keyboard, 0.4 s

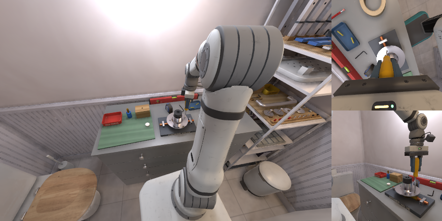R 133 468 522, 0 100 0, -17 0 -98, 27. Base. Camera 664, 0 70 71, 100 0 0

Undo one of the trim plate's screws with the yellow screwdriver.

> f5 w1 q21 x27
